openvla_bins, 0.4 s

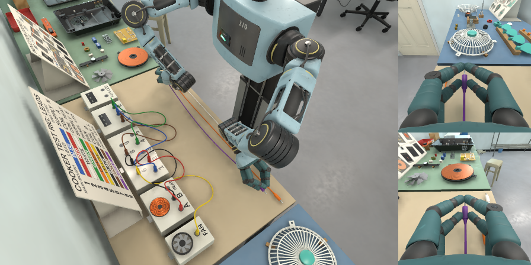R -175 -283 1252, -53 -35 77, 82 -43 37, 0, tips 18 -7 130, 19 5 131, -19 13 132, -19 -11 131. L 216 179 912, 49 87 -9, -83 43 -37, 0, tips 18 6 131, 19 -7 130, -19 -12 132, -19 12 131. Base. Camera 912, 4 -60 -80

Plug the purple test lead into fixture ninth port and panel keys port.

112 112 94 80 137 155 0 128 128 128 128 128 128 128 128 128 128 128 128 80 94 95 150 86 138 0 128 128 128 128 128 128 128 128 128 128 128 128 128 128 128
